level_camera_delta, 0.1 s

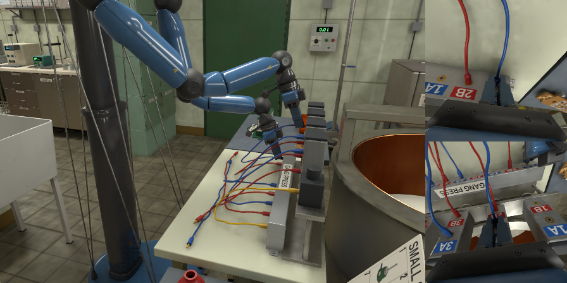R 306 335 1019, 34 93 -11, 30 0 95, 11. L 278 529 1167, 35 93 -11, 30 0 95, 11. Base. Camera 584, 0 37 93, 100 0 0

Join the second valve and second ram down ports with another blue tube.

R509492496500500497489 L526500493499500496489 B500500500
